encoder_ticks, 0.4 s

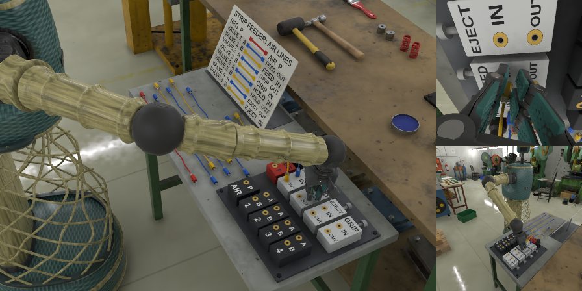R joints 102 45 48 66 -48 -61 -81, 895 -441 821, 2 28 -96, -100 8 0, 14. Torso joints 635. Base. Camera 431 -1490 2052, 12 72 -69, 99 -16 0
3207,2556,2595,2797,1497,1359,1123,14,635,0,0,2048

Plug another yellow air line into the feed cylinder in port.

3213,2554,2589,2800,1492,1359,1129,29,634,0,0,2048
